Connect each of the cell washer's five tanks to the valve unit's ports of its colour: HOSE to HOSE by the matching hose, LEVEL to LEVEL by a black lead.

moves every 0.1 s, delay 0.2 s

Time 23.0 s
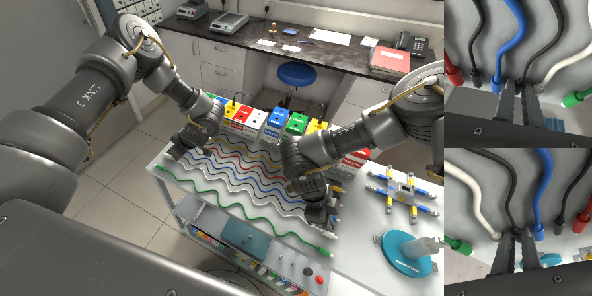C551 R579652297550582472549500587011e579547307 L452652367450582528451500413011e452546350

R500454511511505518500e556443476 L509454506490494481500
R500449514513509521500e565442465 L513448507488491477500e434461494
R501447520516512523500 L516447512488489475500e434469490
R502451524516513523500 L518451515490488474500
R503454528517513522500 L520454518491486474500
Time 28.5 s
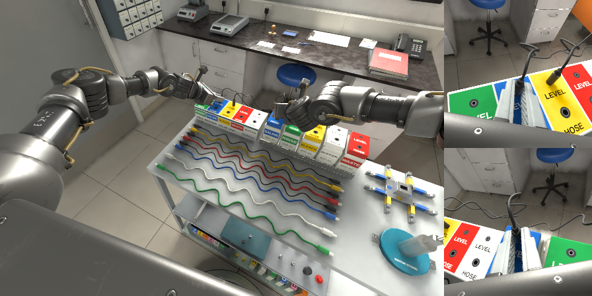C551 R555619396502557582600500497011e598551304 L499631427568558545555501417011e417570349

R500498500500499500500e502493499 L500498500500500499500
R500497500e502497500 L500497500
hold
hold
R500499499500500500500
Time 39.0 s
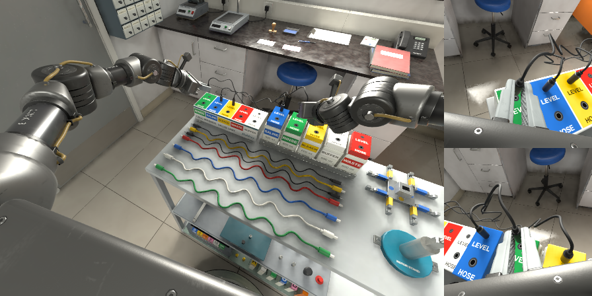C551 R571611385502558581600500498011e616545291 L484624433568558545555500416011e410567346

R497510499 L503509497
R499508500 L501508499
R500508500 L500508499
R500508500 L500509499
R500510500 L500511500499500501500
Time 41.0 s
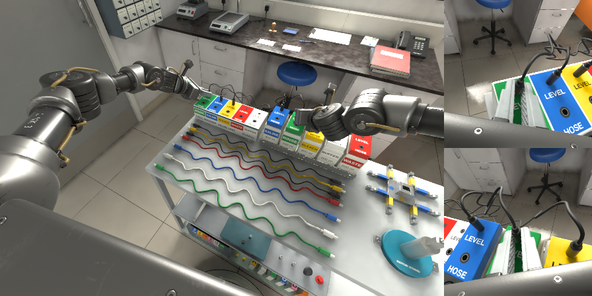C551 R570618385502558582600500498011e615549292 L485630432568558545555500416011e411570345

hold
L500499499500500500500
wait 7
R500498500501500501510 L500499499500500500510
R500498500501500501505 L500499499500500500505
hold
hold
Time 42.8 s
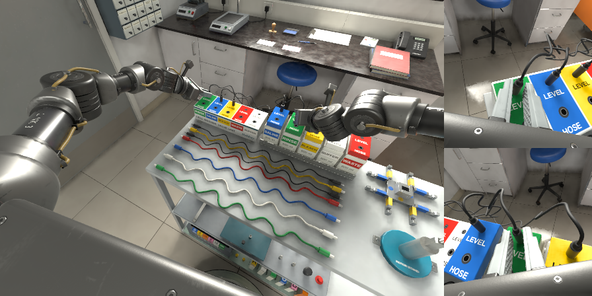C551 R570618385501557582600501498016e615549292 L485631432568558545555500416016e412570346

R500490452488488499500 L476489465494513511500
R500490447482482499500 L478490458492518516500
R502493449478479497500e517468481 L483493458491522520500
R503497455477478495500e509469486 L487496461492523522500
R503499460477478493500e500470493 L490497465493523523500
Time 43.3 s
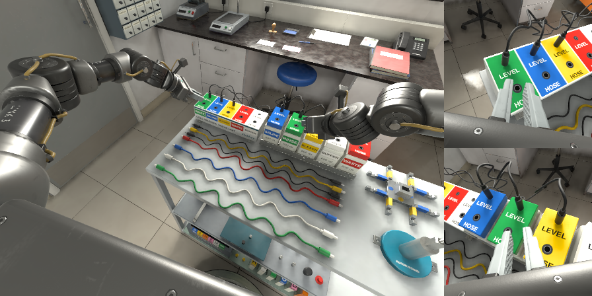C551 R570614365487573567598500519016e625539284 L475627417563573525536501407016e403558345

R503500462477479492500e495472497 L490499467495522523500
R505500463478479490500 L492499469496522523500
R507502464478479489500 L492500471498522524500
R510506465479480487500 L493500474500521525500
R512509466479481485500 L493502477502520526500
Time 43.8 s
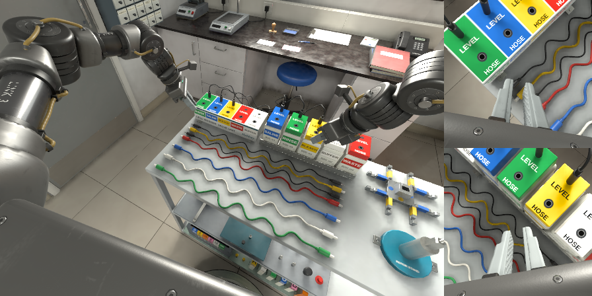C551 R572614347482593531586499552016e623526282 L471626401537593500500500400016e415543348

R516513468480482483500 L493504481503519526500
R518516470480482482500 L493506484505518527500
R521521472480484481500 L494508489507516527500
R524525474481485479500 L496511492508515527500
R526529476482486477500 L497513495510514527500
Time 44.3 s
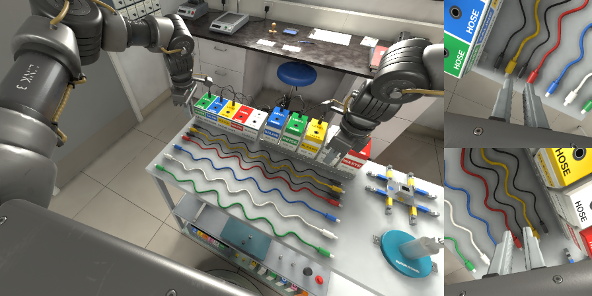C551 R579621332504600497567500575016e609522291 L467629393495600502470500405016e432534350

R526531479483487477500 L497515496511513527500
R522531482486490478500 L497516498511511524500
R518528486488492480500 L498517499510509520500
R512524490491494484500 L499517499508506515500
R507518495494496489500 L499515500506503511500
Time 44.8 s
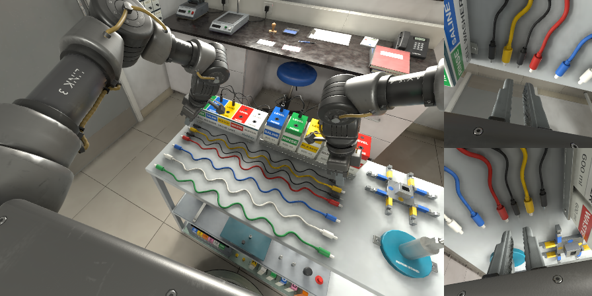C551 R589634323537590477552500585016e592529301 L466635391461590521453500412016e450536349

R503511497497498494500 L499509500504501506500
hold
hold
hold
R499502500 L500502500
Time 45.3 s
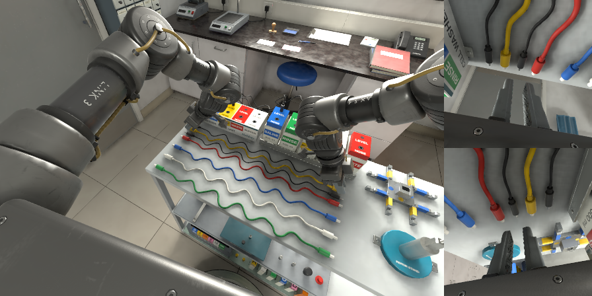C551 R592640321550582472548500588016e581538306 L465640391451582529449500414016e461543348

R499509501500501500500 L499509500500498500500
R500517500 L499517500500497500500
R500524500 L499524500500497500500
R500526500e493519503 L500526500
R499523500 L500523500
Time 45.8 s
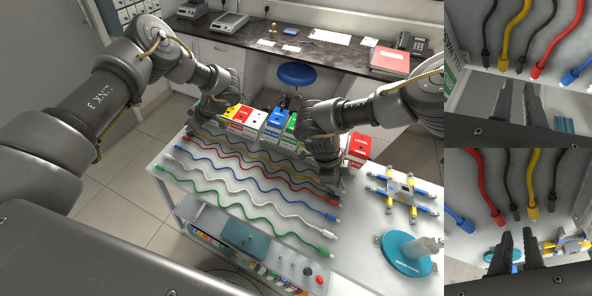C551 R592645321550582472549500587016e581543307 L465645391450582528452500412016e462548348

R500517499 L500517500500500500500
R500509499 L499510500
R500504499
hold
hold
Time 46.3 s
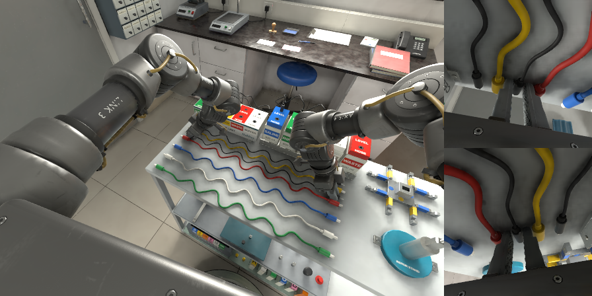C551 R592652321550582472549500587016e579548308 L465652391450582527452500412016e464554348

R500502500500500500484 L500501500500500500484
hold
hold
hold
hold
hold
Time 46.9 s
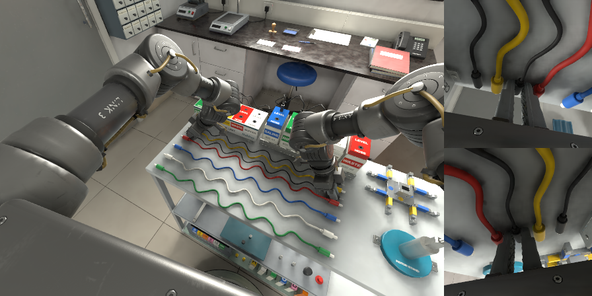C551 R592652321550582472549500587011e578548308 L465652391450582528452500412011e464554348

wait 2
R499487502503501506500 L502486500497499494500
R498472503506502512500 L504471499494498488500
R497454506511506518500 L506454499490494481500
R495448506514509522500e570453467 L509448498489491477500
R494446509516512524500e574461459 L511446499489489474500
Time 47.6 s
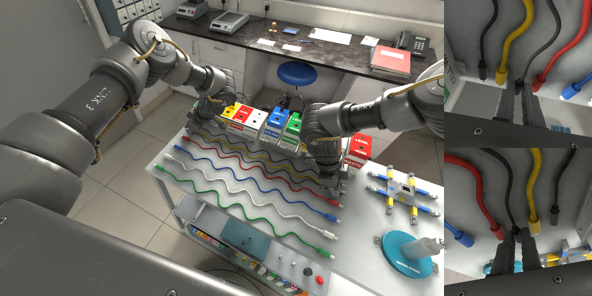C551 R591644321539589477552500586011e589537303 L466643390460589520455500411011e455544349

R495450511517513523500 L512449500489488473500
R496453514517514522500 L513453502490486473500
R496455515518514521500 L513455503492485473500
R497456516518515520500 L514457504494484474500
R498458517519516519500 L515458507495484474500
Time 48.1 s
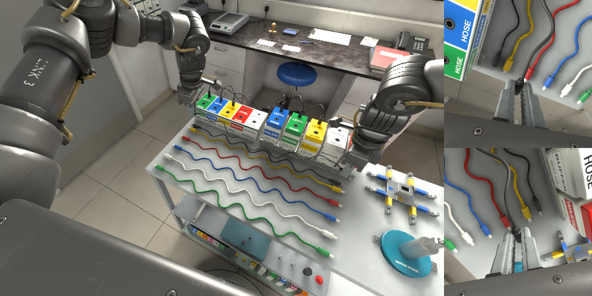C551 R589622327504600497567500574011e615524287 L471622391495600501472500404011e436532349

R501461522520517517500 L518460512496484473500
R505463528521517516500 L521463518498483474500
R509467535521518514500 L524467526500482475500
R512471541521519512500 L527471533501481476500
R518477549521521510500e510511489 L531476542503479477500
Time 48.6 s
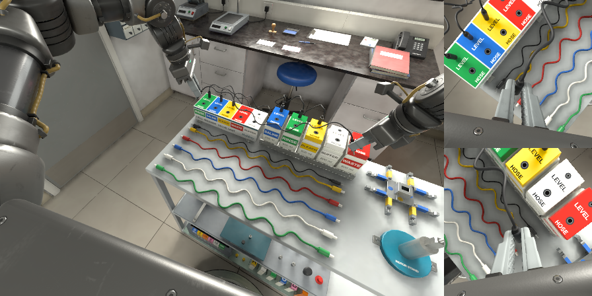C551 R590602339479591535586500551011e637524264 L481602398541591501502500400011e416531347

R523482556520522508500 L536482550504478478500
R528489562519523506500 L541490557506477481500
R529494564517522504500 L546496559506478483500
R529499561516521502500 L555502550507479486500
R525502552514518501500 L562507535507481488500
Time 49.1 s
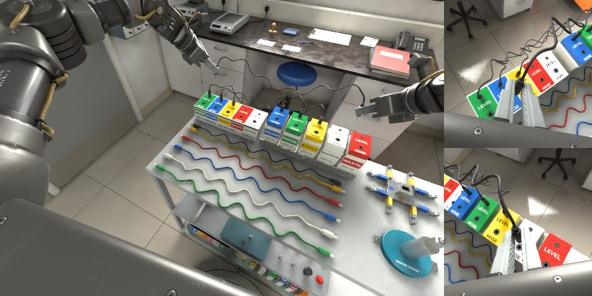C551 R601593365487572568598501518011e639530264 L498593421564572525536500407011e421540349

R517505535510513500500 L566512511506486492500
R508507518506508499500 L565516490504492495500
R501509504503504499500e497504505 L562520471
R496513495 L555525462501499499500
R491518485502500500500 L541533456501499498500
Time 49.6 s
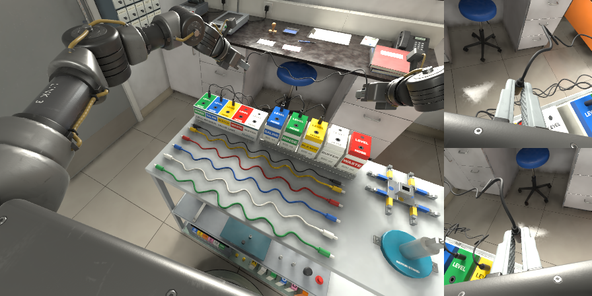C551 R608595380501562579600500499011e635536271 L525598427566562542554500416011e435549351

R486523477502500500500 L525540456502500498500
R484527472503500500500 L507545460502500497500
R485527474503500500500 L495542469
R489527481 L491536480501500498500
R494522490 L494527490
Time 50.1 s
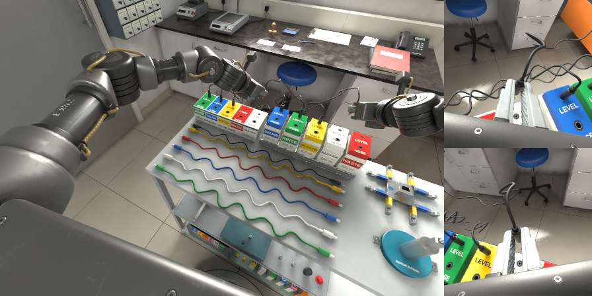C551 R602606371502558581600500498011e639543267 L538617406568559545555500416011e434565350

R498514496500499500500 L498516496
hold
hold
hold
hold
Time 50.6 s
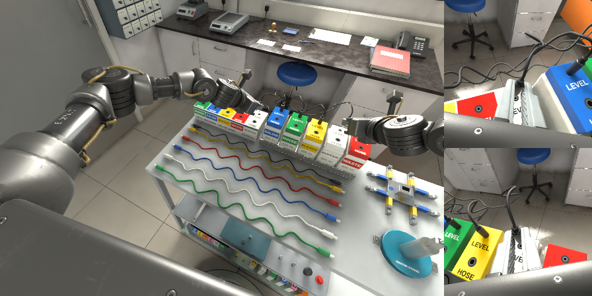C551 R601612368501558582600500499011e640547266 L536625404568558545555500416011e432570349

hold
hold
hold
R498503500 L501503499
R497507500 L501507498
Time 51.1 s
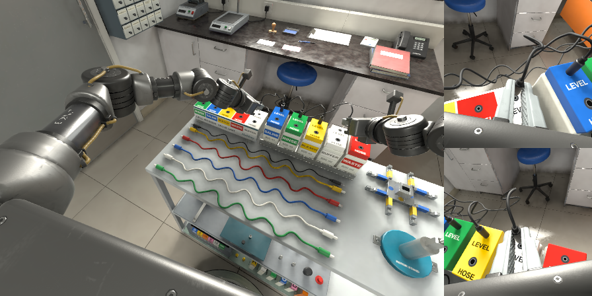C551 R601612368501558582600500499011e640547266 L536625404568558545555500416011e432570349

R497509500 L501509498
R499508500 L500508499
R500508500 L500507500
R500509500 L500508500
R500511500 L500510500499500501500
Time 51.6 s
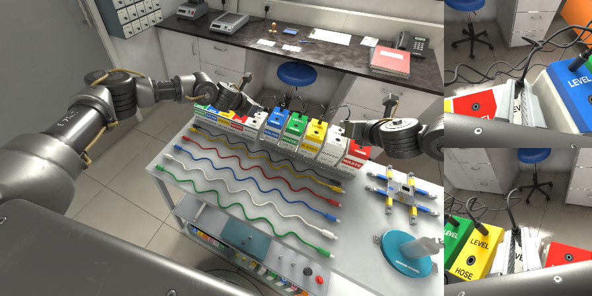C551 R600616368501558582600500499011e640550267 L537628403568558545555500416011e433572349

R500514501498500500500 L501514501
R500518502496500500500 L501518501498500503500
R500520502495500500500e495502509 L501519502498500503500
R500523503 L502521502497500504500
R501523503495499500500 L502523502
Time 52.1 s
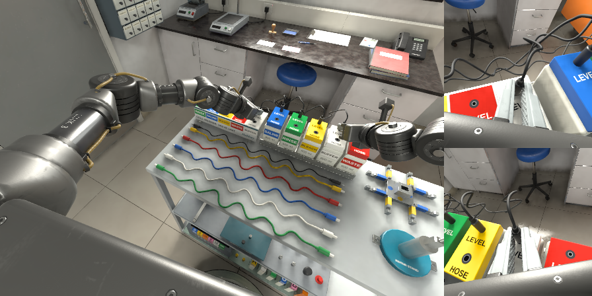C551 R601618369502558581600500498011e640552269 L537631404568558545555500416011e435574350

L502524502
R501522503494499501500 L502523502
R500516502495499501500 L501517502497501503500
R500509502497499501500 L501510501498501502500
R500504501498499500500 L500504501499501501500
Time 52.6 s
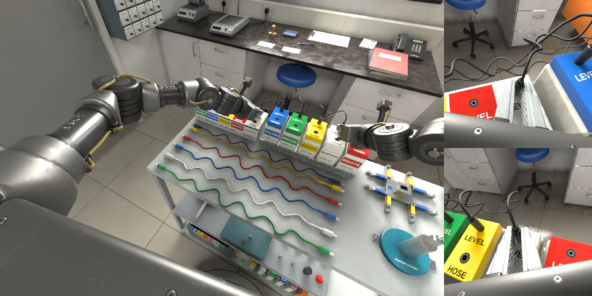C551 R601619370502558582600500498011e639552271 L538631406568558546555501417011e436575351

R500499500500499500500 L500499500499501500500
L500498500
R500498500 L500498500500500500500
hold
hold
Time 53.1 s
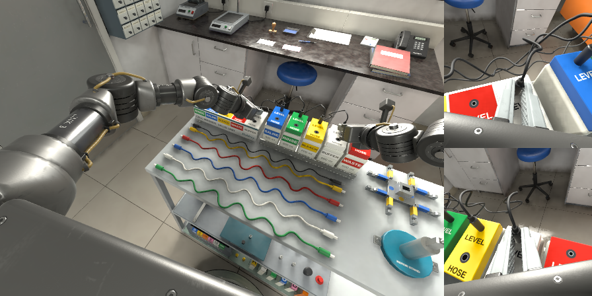C551 R600618368501558582600500499011e639551267 L537630403569558544554500416011e433574348

R500498500501500500510 L500498500500500500510
R500498500501500500505 L500498500500500500505
hold
hold
hold
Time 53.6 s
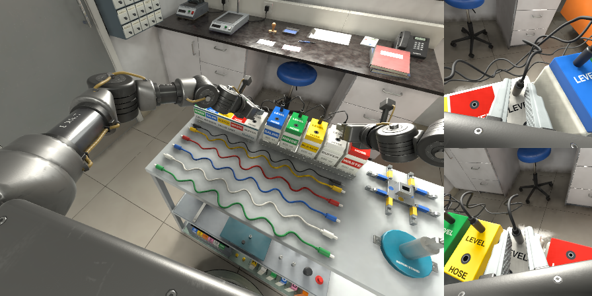C551 R600618368501557582600500499018e639551267 L537630403568558544555500416016e433573349

hold
R499500497499500500500 L498499498
R498497485497498500500 L487496491500502501500
R495492472495495499500 L473492484499505503500
R490490460489489498500 L458490477496511509500
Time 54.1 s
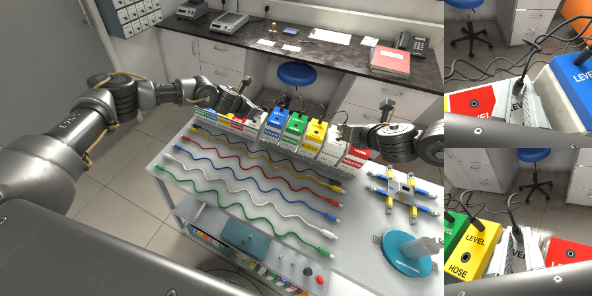C551 R600618367501558581600500499016e639551267 L536630403568558544554500416016e433573348

R485490456483483496500e506467486 L452490473494517513500
R485493459479480494500 L452492475494521517500
R485497464477479493500 L455496478494522518500
R486499469477479491500 L460498482495522519500
R487500472478479490500 L461498484496522519500
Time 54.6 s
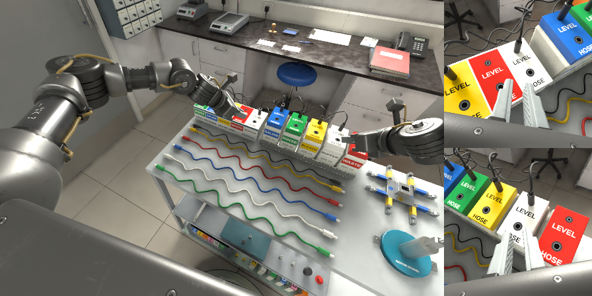C551 R594614348487577562597496525016e642538262 L515626391563574522530503405016e417560349

R489501474479480488500 L462499486498521520500
R490503475479481486500 L462500489500520520500
R493505477480482484500 L463502493501520520500
R496508480481483483500e463478534 L463503498502519521500e519472502
R498513483482484482500e458482536 L463505502504518521500
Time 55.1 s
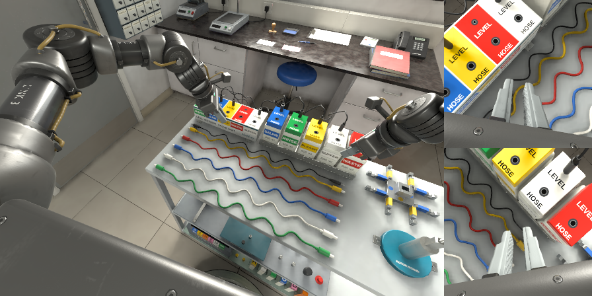C551 R589615336490596528582492556016e632526272 L497626385541591503496505400016e419547349

R501516486483486480500e454489538 L464506507505516522500
R504521488483487478500 L465510512507515522500
R507525492484489477500 L467512517508513522500
R510530495485490476500 L468515522509512521500
R512532498486491476500 L471517525510511521500
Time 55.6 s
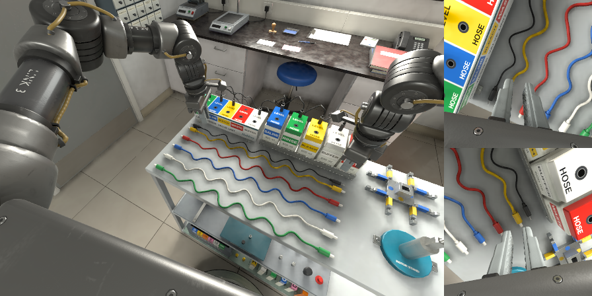C551 R590622329515599503565488575016e615521286 L482629388512599504470507405016e427539350

R512531502488493477500 L477519525510509519500
R512529505490495479500 L484520523509507517500
R511525508493497484500 L491519520508504513500
R509520508495499488500 L497516516506502509500
R506512506 L500510509504501505500
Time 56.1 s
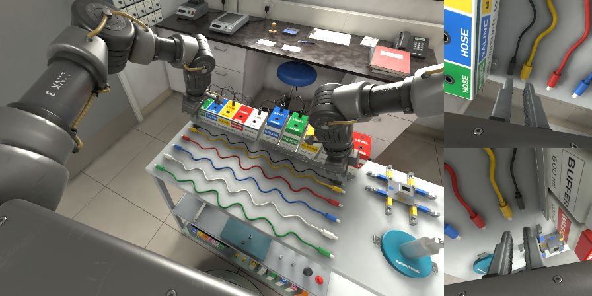C551 R596638330552584486549484585016e585537305 L470638400481596520453509412016e444542351

R502505502499500497500
hold
hold
hold
R502507501500499500500 L501508501
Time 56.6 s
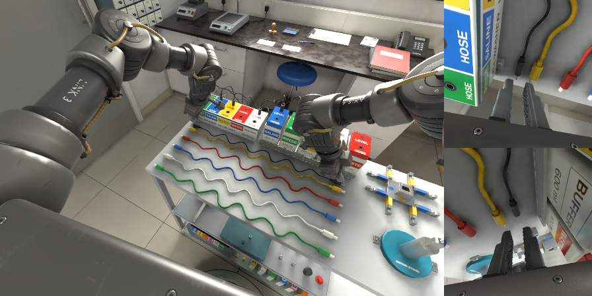C551 R597641332557581484548483586016e580542307 L470641403477595523452510413016e447545351

R503515502 L501516501e501516501
R503522503 L501523501e503522501
R502522504500499500500 L500524502
R501520503 L500521502
R501514502 L501514501
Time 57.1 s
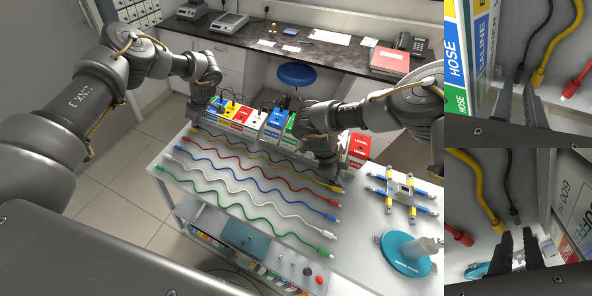C551 R598648332557580484547483586016e579548307 L470649403477595523452510413016e449552351

R500508501 L501507500
R500504500499500501500 L500503499
R499502499497500502500 L498501496
R498501497494500503500 L496501492
R498501495493501504500 L494500490500499504500
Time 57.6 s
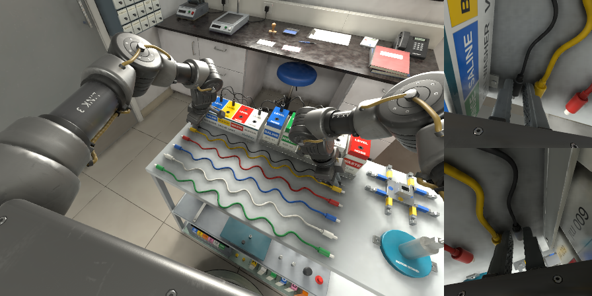C551 R598652333557581484547484587016e578552308 L470652403477595524452510413016e449554351

R497502494492501504500 L494500490500499508500
R498502495492500504500 L497500493501499513500
R498502496493500504500 L499500497502499516500
R499501497495500503500 L501500499503499518500
L501500499504500517500
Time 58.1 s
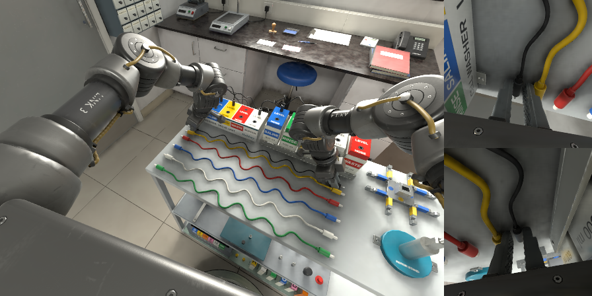C551 R597652331552582475547496588015e577553308 L468652400467591524452506412016e452554350

R500501499 L502500499503500512500
hold
hold
hold
R500501499500500500484 L500501500500500499484
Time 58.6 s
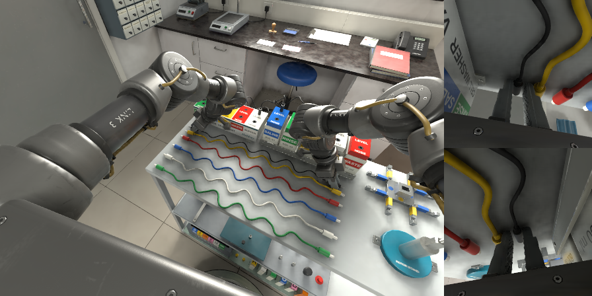C551 R597652331550582473548500588016e576554308 L469652400449582528452500412016e469561345

hold
hold
hold
R501501501
hold
